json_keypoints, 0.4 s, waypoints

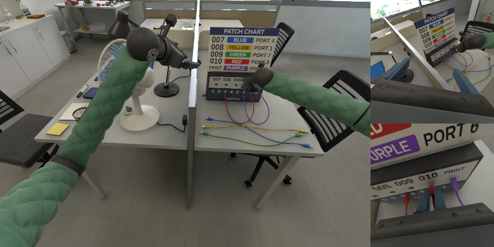R 949 -383 125, 75 -8 -65, -11 -99 -1, 13. L 773 -32 376, 72 -56 -41, -70 -62 -36, 110. Base. Camera 145 -7 626, 72 -3 -69, -4 -100 0
{"right": {"points": [859.1, -372.9, 203.4, 951.2, -366.5, 125.1, 947.5, -399.0, 124.9]}, "left": {"points": [687.5, 35.5, 425.3, 728.2, -72.3, 352.3, 818.6, 8.7, 398.8]}, "base": [0.0, 0.0, 0.000]}

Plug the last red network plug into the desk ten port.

{"right": {"points": [860.0, -373.6, 202.8, 951.5, -373.7, 124.6, 949.2, -393.6, 124.5]}, "left": {"points": [688.1, 35.4, 424.8, 728.8, -72.6, 352.0, 819.2, 8.5, 398.3]}}
